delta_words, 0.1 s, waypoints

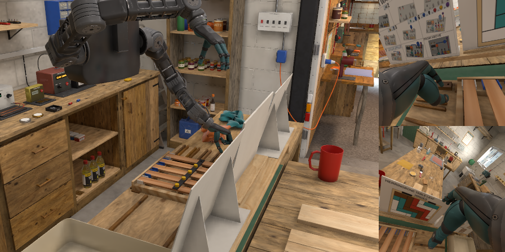R 91 276 1365, 0 100 0, 77 0 -63, 96, tips 15 -12 123, 21 106 124, 4 106 125, -13 107 122. L 184 751 1668, 18 93 -31, -98 16 -8, 13, tips 15 -27 124, 15 -67 125, 6 -43 74, -10 -40 66. Base. Camera 866, 1 35 93, 100 -2 0

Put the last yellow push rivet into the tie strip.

R right 0 L right 17 down 6 away 33 tipnear 5 ccw 16 tipright 2 close 1t500499500i500500500m500500500r500499500 B500499500
